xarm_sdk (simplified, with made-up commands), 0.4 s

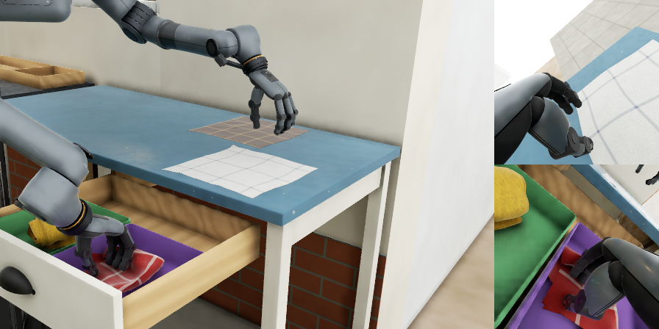R 170 -404 686, 6 6 -100, 78 62 8, 27, tips 17 25 123, 25 68 124, 6 68 124, -14 68 121. L 575 -153 888, -1 0 -100, -62 78 1, 50, tips 17 -14 124, 27 -80 124, 6 -80 125, -16 -80 121. Base. Camera 170 -1361 1213, 27 91 -32, 96 -27 4
right.set_servo_cartesian([170.2, -404.1, 686.2, 175.3, -0.6, 128.2])
right.set_gripper_position(239)
right.move_thumb(16.8, 24.7, 122.9)
right.move_index(25.5, 68.3, 124.3)
right.move_middle(5.6, 68.1, 124.2)
right.move_ring(-14.5, 68.3, 121.0)
left.set_servo_cartesian([574.9, -152.9, 888.2, 179.3, -0.6, -141.6])
left.set_gripper_position(439)
left.move_thumb(16.6, -13.7, 123.6)
left.move_index(26.6, -79.8, 124.4)
left.move_middle(5.6, -79.8, 124.5)
left.move_ring(-15.6, -80.4, 120.8)
base.move(0.0, 0.0, 0.0)

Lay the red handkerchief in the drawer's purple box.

right.set_servo_cartesian([174.9, -400.3, 684.8, 175.2, -0.6, 128.2])
right.set_gripper_position(387)
right.move_thumb(16.9, 11.7, 123.7)
right.move_index(26.2, 74.7, 124.7)
right.move_middle(5.6, 74.9, 124.6)
right.move_ring(-14.8, 74.7, 121.1)
left.set_servo_cartesian([574.8, -153.2, 888.4, 179.3, -0.6, -141.6])
left.set_gripper_position(440)
left.move_thumb(16.7, -13.5, 123.6)
left.move_index(26.7, -79.9, 124.4)
left.move_ring(-15.7, -80.5, 120.8)
